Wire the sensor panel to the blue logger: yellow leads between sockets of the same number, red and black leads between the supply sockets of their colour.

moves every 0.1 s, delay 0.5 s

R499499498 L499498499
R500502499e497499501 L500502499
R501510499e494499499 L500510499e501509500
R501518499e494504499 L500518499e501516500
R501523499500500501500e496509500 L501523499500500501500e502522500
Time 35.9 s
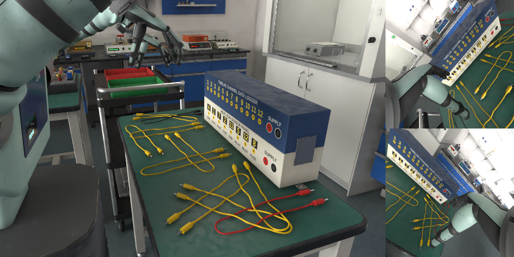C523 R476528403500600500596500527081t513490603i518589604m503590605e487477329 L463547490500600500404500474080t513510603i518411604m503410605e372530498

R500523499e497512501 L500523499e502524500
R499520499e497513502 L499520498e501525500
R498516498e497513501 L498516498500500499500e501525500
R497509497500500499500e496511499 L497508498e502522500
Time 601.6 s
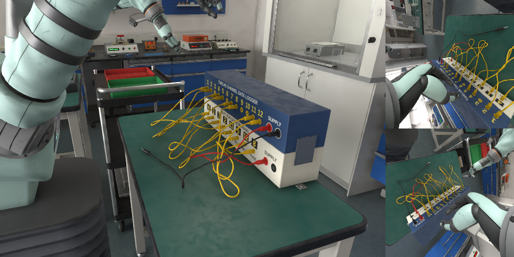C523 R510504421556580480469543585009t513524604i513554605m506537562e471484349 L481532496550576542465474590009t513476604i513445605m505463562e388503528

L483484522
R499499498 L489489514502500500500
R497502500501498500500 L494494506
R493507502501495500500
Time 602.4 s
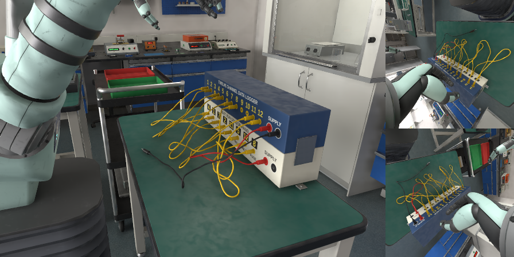C523 R510504421556580480469543585009t513524604i513554605m506537562e471484349 L462516524551571548468464588009t513476604i513445605m505463562e374513532

R480526510504482502500
R481525510504483502500
R481525510504483502500
R481526510503482502500
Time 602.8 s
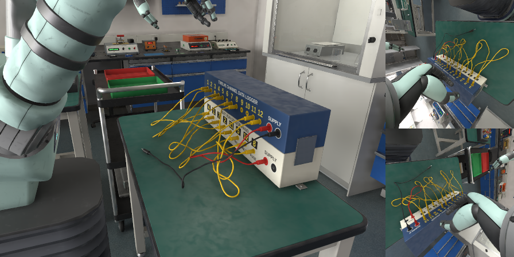C523 R506510424558581489458541581009t513524604i513554605m506537562e474486345 L462516524551571548468463587009t513476604i513445605m505463562e374513532

R481526510503482503500
R481526511503483503500
R482525511503483503500
R482525511503483503500
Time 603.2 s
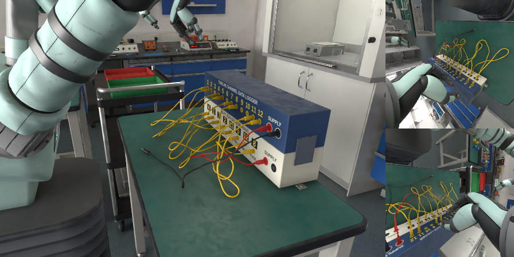C523 R498521430557582509438536570009t513524604i513554605m506537562e479492342 L462516524551571548468463587009t513476604i513445605m505463562e374513532

R482526511503483503500
R481526511503482503500e513518512
R482526510503482504500e512518514
R482525511502483504500
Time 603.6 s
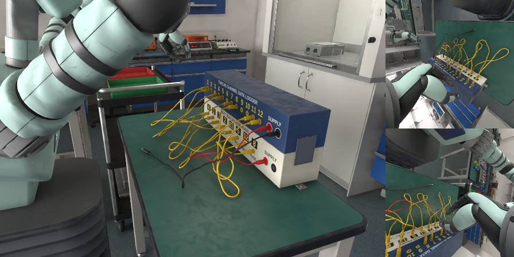C523 R489534436549583527420530552009t513524604i513554605m506537562e485499343 L462516524551571548468463587009t513476604i513445605m505463562e374513532

R482525511502483503500
R483526511502483503500
R484527510501483504500
R485527509501483504500
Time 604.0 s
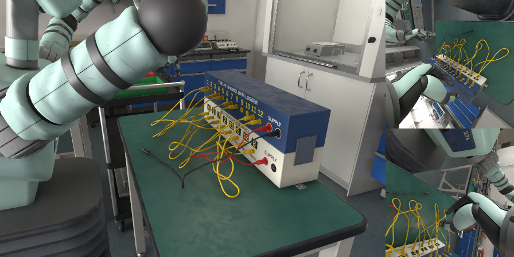C523 R481546443536583542408525530009t513524604i513554605m506537562e490506347 L462516524551571548468463587009t513476604i513445605m505463562e374513532

R487528508501483504500
R489530507501483504500
R490531506501483504500
R491532506501483504500
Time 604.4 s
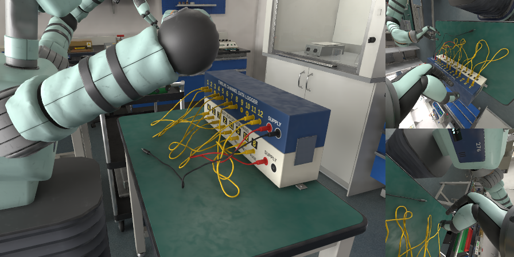C523 R473558449519583552402519505009t513524604i513554605m506537562e495515355 L462516524551571548468463587009t513476604i513445605m505463562e374513532

R491532506500483503500
R491532506500483503500
R491532506500483503500
R492532506499483503500
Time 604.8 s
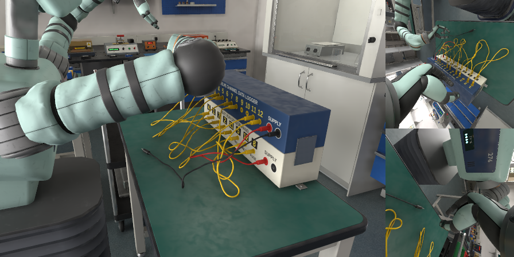C523 R467571453499583556403513479009t513524604i513554605m506537562e498526365 L462516524551571548468463587009t513476604i513445605m505463562e374513532

R492529505499484503500
R493525505500486503500
R495518503500490502500
R496511501500494501500
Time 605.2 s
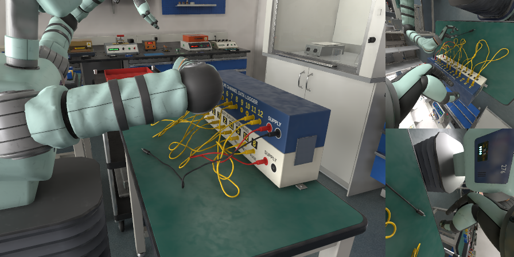C523 R463586457480582553411508454009t513524604i513554605m506537562e498537375 L462516524551571549468463587009t513476604i513445605m505463562e374513532

R498505500
R499500499
R499498498500500499500
hold
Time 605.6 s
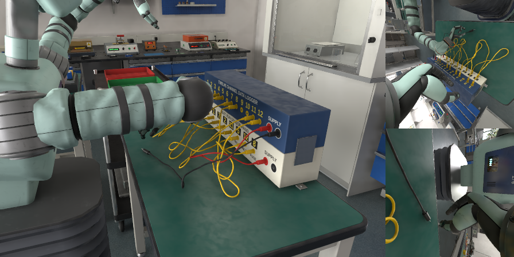C523 R459600460463581545425502434009t513524604i513554605m506537562e495546387 L462516524551571548468463587009t513476604i513445605m505463562e374513532

hold
hold
R500498499 L500498498
L500498497
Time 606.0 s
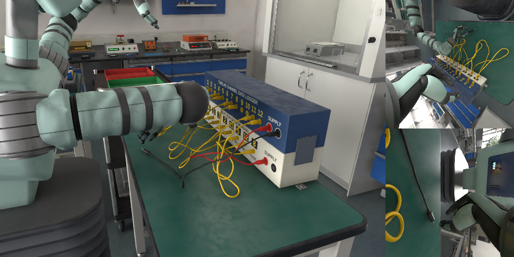C523 R458603460459581543429501430009t513524604i513554605m506537562e493548390 L462516524551571548468463587009t513476604i513445605m505463562e374513532

hold
hold
hold
R499503499
R499508499
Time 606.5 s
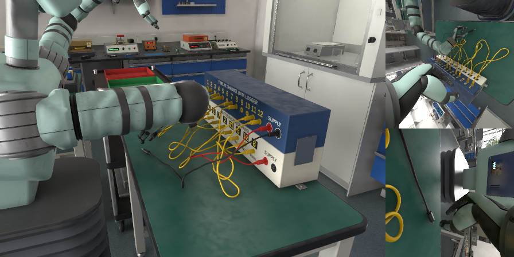C523 R458603460460581542429502430009t513524604i513554605m506537562e493547390 L462516524551571548468463587009t513476604i513445605m505463562e374512532

R500514499
R500518499
R499517499500501500500
R499514499
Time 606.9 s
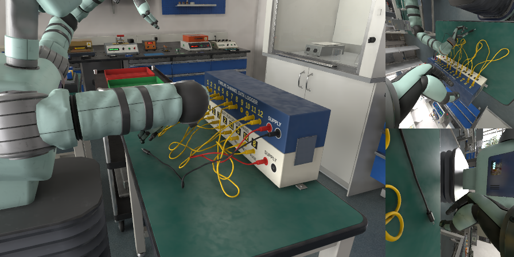C523 R458603460460581542429502430009t513524604i513554605m506537562e493547390 L462516524551571548468463587009t513476604i513445605m505463562e374512532

R499509499
R499504499
hold
hold
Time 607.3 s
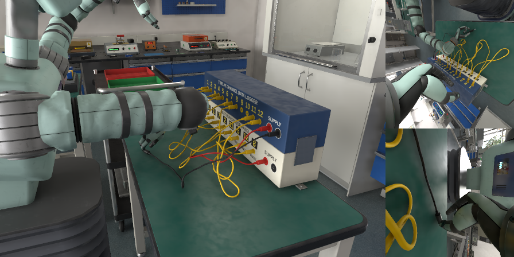C523 R458610460460581542429501430009t513524604i513554605m506537562e492551391 L462516524551571548468463587009t513476604i513445605m505463562e374512532

hold
Rt500503500i500498500
Rt500505500i500496500
hold
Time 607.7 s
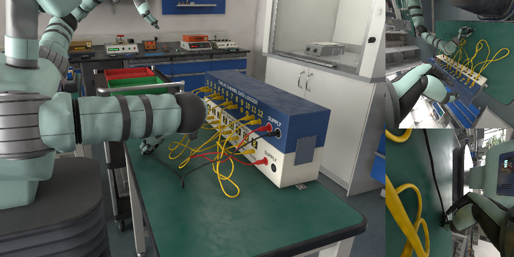C523 R458614460460581543428501430009t513524604i513554605m506537562e492554391 L462516524551571548468463587009t513476604i513445605m505463562e374512532

Rt500505500i500495500
Rt500504500i501494500
Rt501500500i500496500
Rt501505498i502492497
Rt501512496i502487495m500500497
Rt501516494i503483493
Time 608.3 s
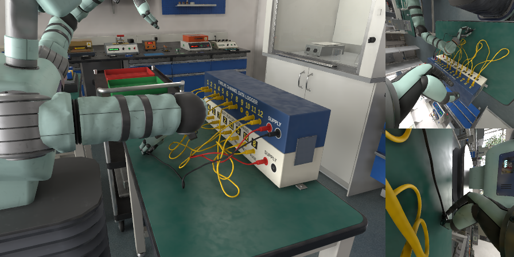C523 R458614460460581542428501430005t513528604i513553606m506537562e492554391 L462516524551571548468463587009t513476604i513445605m505463562e374512532

R500501499
Rt501515494m500500497
hold
Rm500500497
